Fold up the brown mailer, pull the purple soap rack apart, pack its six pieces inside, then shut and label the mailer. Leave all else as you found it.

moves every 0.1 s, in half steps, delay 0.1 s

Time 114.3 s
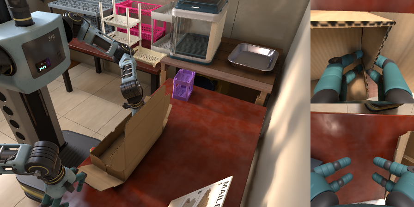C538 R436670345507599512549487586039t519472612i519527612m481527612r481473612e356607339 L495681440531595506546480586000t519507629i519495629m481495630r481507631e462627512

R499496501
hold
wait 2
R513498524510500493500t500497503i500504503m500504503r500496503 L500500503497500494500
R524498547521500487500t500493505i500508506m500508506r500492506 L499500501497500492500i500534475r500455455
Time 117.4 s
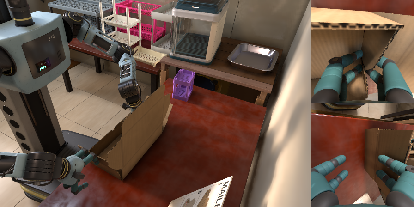C538 R446667367532578553540438568062t519461621i519539621m481539623r481461622e353609340 L495681440535594504545479587000t519507629i519495629m481495630r481507631e462627514

R527502564524504485500m500501499 L500510500503500503500
R538504575i500499500m500501500r500501500 L501516501506500509500
R544510578496500501500t500503499i500495499m500496499r500506499 L501516501506498509500
R541518572483500511500t500507498i500490498m500491499r500511498 L501514501504498504500
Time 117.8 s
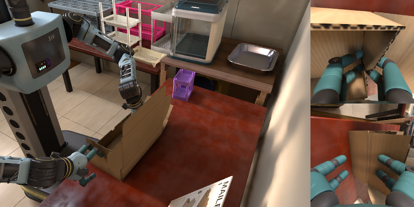C538 R450667377540565564534424555061t519462621i519538621m481537622r481461622e354613341 L495681440533594505546479586000t519507629i519495629m481495630r481507631e462627512

R532520555472500517500t500513497i500481495m500483496r500520495
R523522537465500521500t500514495i500479492m500482494r500521492 Li500533477r500455453
R513522518460500523500t500515493i500477488m500479489r500523488 Li500537468m500541463r500457462
R510524516460500525500t500507496i500490495m500488494r500516493
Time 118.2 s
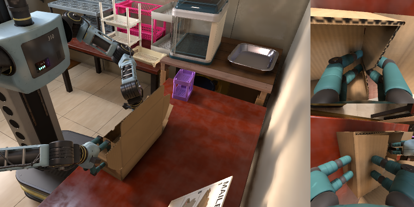C538 R456671386534578553541437566028t519475617i519519616m481521618r481475618e364619343 L495682440531595508546478586000t518507629i519495629m481495630r481507631e462627511

R508524514460500525500t500501500i500503502m500501501r500507498
R508526511462500524500t500495502i500509504m500508503r500500501
R506524509472500517500t500491503i500514506m500513505r500494503 Li500536470m500540464
Rt500491502i500513504m500513504r500491503
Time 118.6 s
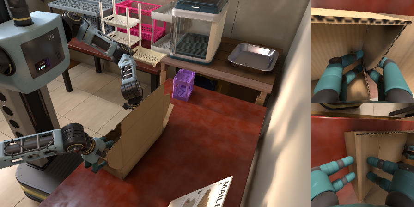C538 R456674387522591535548458577030t519474617i519520615m481521616r481477616e373622345 L495682440531595508546478586000t518508630i519496628m481496630r481508631e462627511

hold
hold
hold
Rt500502499i500499499m500499499r500502499
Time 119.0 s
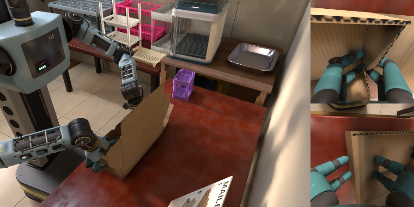C538 R457676388520593531549463579047t519467618i519530618m481531619r481469618e374622345 L495682440530595508546478586000t518508630i519496628m481496630r481508631e462627511

hold
R499502499499500501500i500498498m500498498r500502498
Rt500501499
Rt500498499i500503499m500502498r500497499
R500500500500500500500m500502498r500496499 L500500500500500500500
Ri500503499
